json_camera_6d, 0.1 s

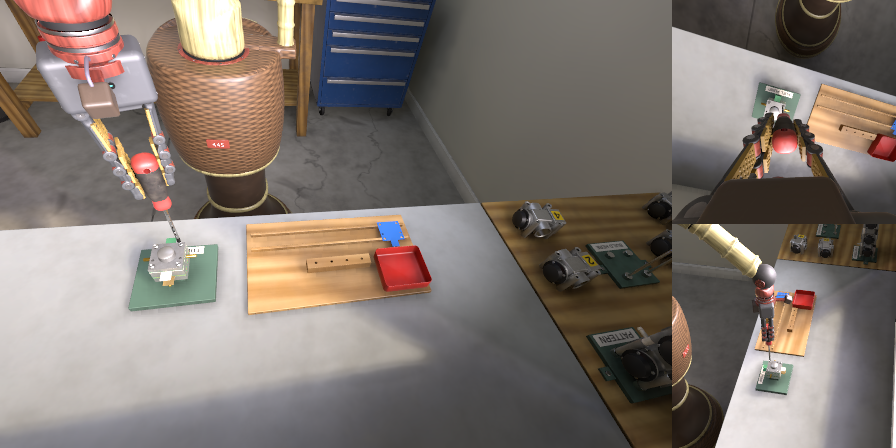R -272 -71 456, -12 61 78, 87 -32 38, 31. Camera 601, 13 -62 -77
{"arm": {"position": [-0.272, -0.071, 0.456], "rotation": [-0.483, -0.724, 0.493, 0.868, -0.320, 0.381], "gripper": 0.031}}

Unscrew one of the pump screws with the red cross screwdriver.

{"arm": {"position": [-0.272, -0.071, 0.456], "rotation": [-0.486, -0.723, 0.492, 0.866, -0.322, 0.383], "gripper": 0.022}}
